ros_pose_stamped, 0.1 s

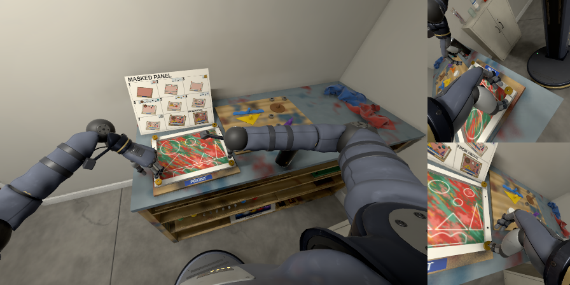R 492 -213 972, 0 0 -100, 86 -51 0, 35, tips 16 22 124, 24 73 125, 6 73 125, -10 41 60, -22 40 54. L 486 121 969, 0 1 -100, 46 89 1, 35, tips 18 -22 124, 24 -72 125, 6 -73 125, -10 -40 60, -21 -39 55. Base. Head -17 49. Camera 124 -24 1498, 63 -19 -75, -29 -96 0
right_pose: {position: {x: 0.4915, y: -0.2126, z: 0.9718}, orientation: {x: -0.867, y: -0.497, z: -0.001, w: 0.001}}
right_gripper: {position: 0.0354}
right_thumb: {thumb_x: 0.0163, thumb_y: 0.0222, thumb_z: 0.1241}
right_index: {index_x: 0.0238, index_y: 0.0727, index_z: 0.1254}
right_middle: {middle_x: 0.0057, middle_y: 0.0725, middle_z: 0.1252}
right_ring: {ring_x: -0.0097, ring_y: 0.0412, ring_z: 0.0597}
right_little: {little_x: -0.0217, little_y: 0.0399, little_z: 0.0538}
left_pose: {position: {x: 0.4861, y: 0.1214, z: 0.9689}, orientation: {x: -0.234, y: -0.972, z: -0.003, w: 0.001}}
left_gripper: {position: 0.0353}
left_thumb: {thumb_x: 0.0182, thumb_y: -0.0221, thumb_z: 0.1239}
left_index: {index_x: 0.0243, index_y: -0.0722, index_z: 0.1252}
left_middle: {middle_x: 0.0062, middle_y: -0.0726, middle_z: 0.1249}
left_ring: {ring_x: -0.0103, ring_y: -0.0404, ring_z: 0.0605}
left_little: {little_x: -0.0214, little_y: -0.0392, little_z: 0.0550}
base: {forward: 0.0000, left: 0.0000, turn_left: 0.000}
head: {pan: -0.296, tilt: 0.855}

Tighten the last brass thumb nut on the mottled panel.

right_pose: {position: {x: 0.5477, y: -0.2125, z: 0.9823}, orientation: {x: -0.819, y: -0.574, z: 0.000, w: 0.001}}
right_gripper: {position: 0.0371}
right_thumb: {thumb_x: 0.0155, thumb_y: 0.0211, thumb_z: 0.1242}
right_index: {index_x: 0.0238, index_y: 0.0724, index_z: 0.1254}
right_middle: {middle_x: 0.0061, middle_y: 0.0723, middle_z: 0.1252}
right_ring: {ring_x: -0.0098, ring_y: 0.0410, ring_z: 0.0615}
right_little: {little_x: -0.0212, little_y: 0.0398, little_z: 0.0556}
left_pose: {position: {x: 0.5075, y: 0.1462, z: 0.9813}, orientation: {x: -0.122, y: -0.993, z: -0.002, w: 0.001}}
left_gripper: {position: 0.0370}
left_thumb: {thumb_x: 0.0158, thumb_y: -0.0205, thumb_z: 0.1239}
left_index: {index_x: 0.0243, index_y: -0.0719, index_z: 0.1252}
left_middle: {middle_x: 0.0062, middle_y: -0.0722, middle_z: 0.1248}
left_ring: {ring_x: -0.0104, ring_y: -0.0406, ring_z: 0.0627}
left_little: {little_x: -0.0210, little_y: -0.0393, little_z: 0.0572}
base: {forward: -0.0001, left: 0.0000, turn_left: 0.000}
head: {pan: -0.298, tilt: 0.855}
